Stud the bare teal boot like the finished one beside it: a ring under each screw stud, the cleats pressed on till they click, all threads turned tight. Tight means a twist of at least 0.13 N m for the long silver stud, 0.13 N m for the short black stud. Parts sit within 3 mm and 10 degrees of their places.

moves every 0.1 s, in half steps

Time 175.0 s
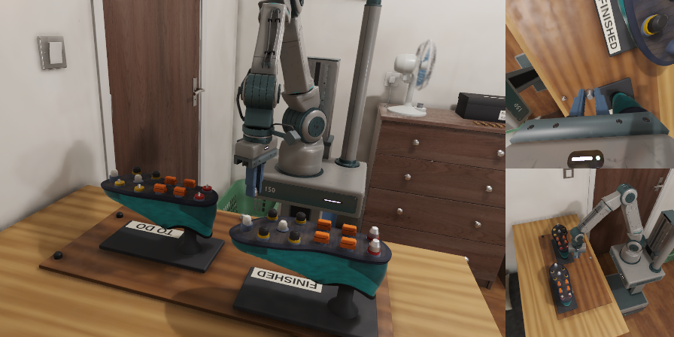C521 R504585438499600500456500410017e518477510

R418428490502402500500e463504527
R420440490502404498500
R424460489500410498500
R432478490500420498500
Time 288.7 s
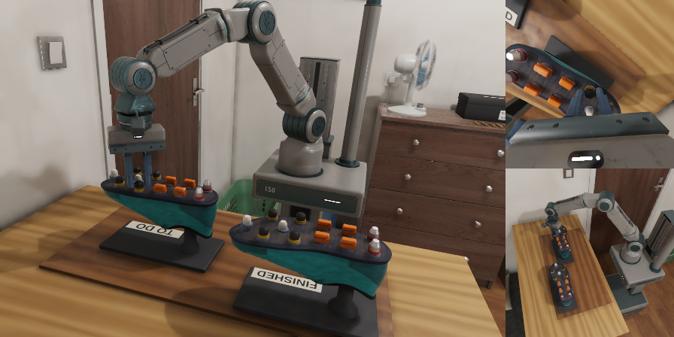C521 R443582430500600500415500447024e500494491

R500500502500380498500
R500500500500380498500
R500500500500380500500
R500500500500380500500
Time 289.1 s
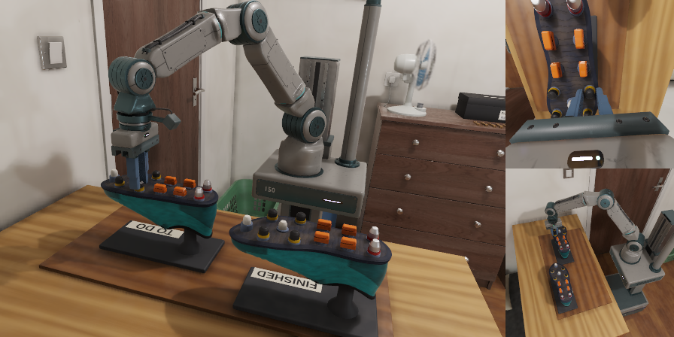C521 R443582430500600500488500401024e495494495

R500500500500384500500
R500500500500412498500
R500500500500446498476
R500500500500474500500
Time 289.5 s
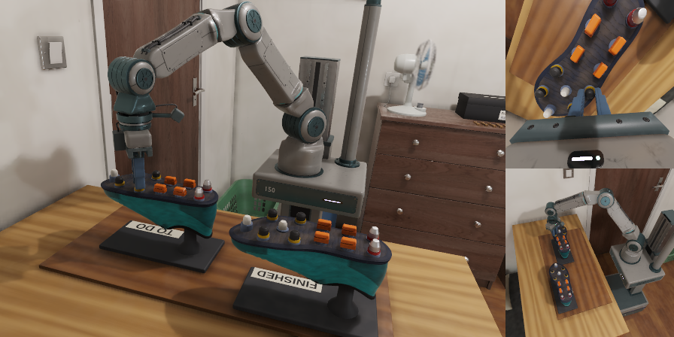C521 R443582430500600500544500410016e491495498

hold
hold
hold
hold
R500500500500550500500
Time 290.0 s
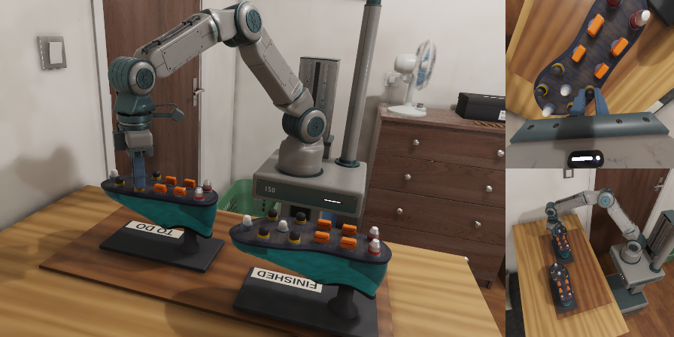C521 R443582430500600500541500409016e491495498

R500500500500600502500
R500500500500620502500
R500500500500620500500
R500500500500620500500
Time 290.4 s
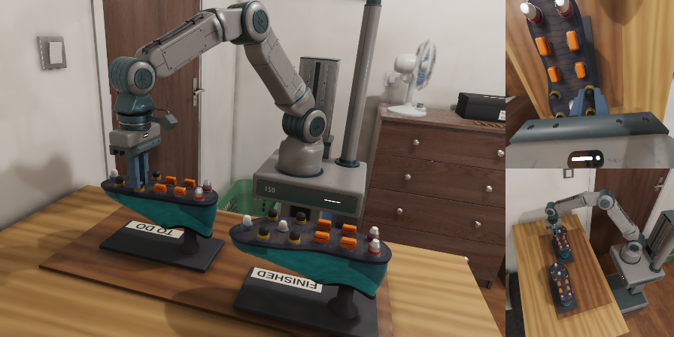C521 R443582430500600500466500406016e495494495

R500500500500620502500
R500500500502620502500
R500500500502620500500
R500500500500620500500
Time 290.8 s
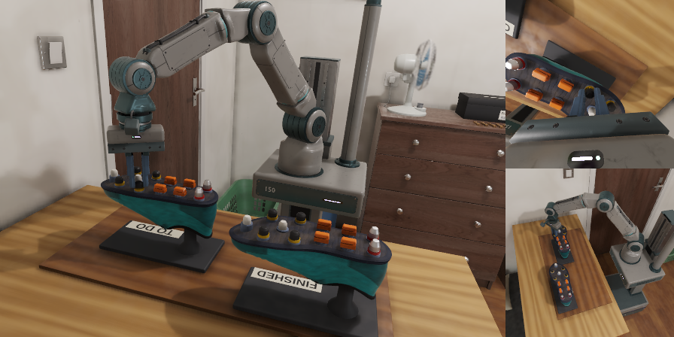C521 R443582430500600500402500478016e500494491

R500500500500622500500
R500500500502622500500
R500500500502620500500e527504472
R500500500500620500500
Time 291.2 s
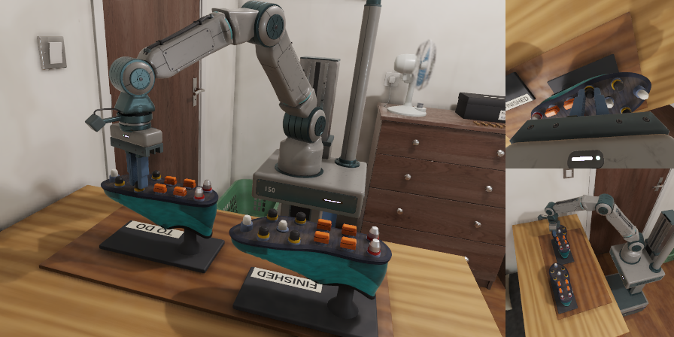C521 R443582430500600500423500563016e505494486

R502500500500620500500
R502500500502620500500
R502500500502620500500
R502500500500620500500
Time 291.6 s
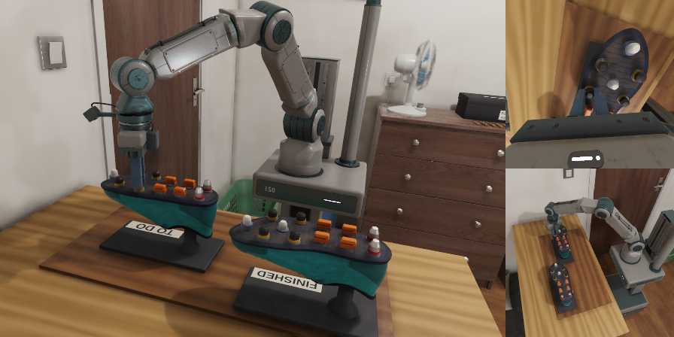C521 R443582430500600500501500600016e509495481

R502500500500620500500
R500500500502620500500
R500500500502620500500
R502500500502622500500
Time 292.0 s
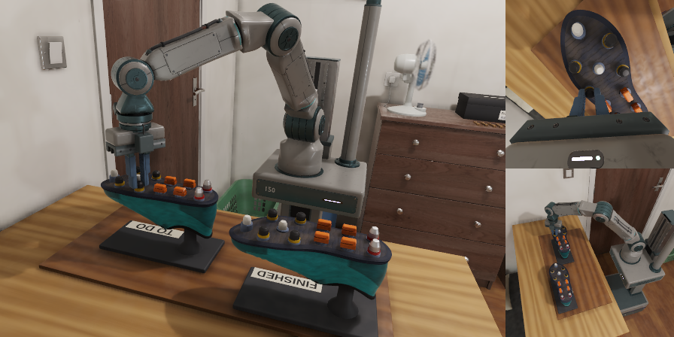C521 R443582430500600500579500561016e513497476

R502500500502622500500
R502500500502620500500
R502500500502614500500
R500500500500588500500
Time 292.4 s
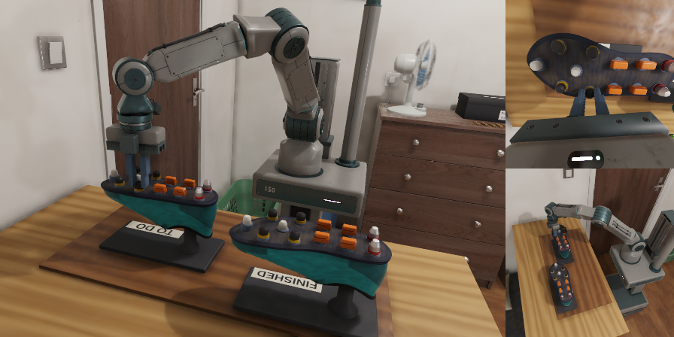C521 R443582430500600500599500488016e517500471

R500500500500546500510
R500500500500476500508
R500500500500414500500
R498500502500386500500
